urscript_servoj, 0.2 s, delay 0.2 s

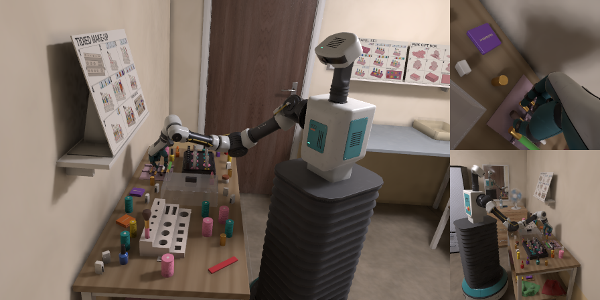R joints 30 38 81 19 -89 10, 488 -543 80, -30 -10 -95, 88 -40 -24, 12, tips 15 27 125, 16 66 126, 6 43 74, -10 40 66, -22 39 60. Torso joints 312. Base. Camera 958 749 751, -49 -78 -39, -86 51 8
servoj([0.5217, 0.6689, 1.4128, 0.3351, -1.5611, 0.1789])
rq_move(222)
set_thumb([0.015, 0.027, 0.125])
set_index([0.016, 0.066, 0.126])
set_middle([0.006, 0.043, 0.074])
set_ring([-0.010, 0.040, 0.066])
set_little([-0.022, 0.039, 0.060])
set_torso([0.312])
set_base([0.000, 0.000, 0.0000])

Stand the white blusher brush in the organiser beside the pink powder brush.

servoj([0.4502, 0.6954, 1.3240, 0.1531, -1.4435, 0.1390])
set_base([0.000, 0.000, 0.0003])
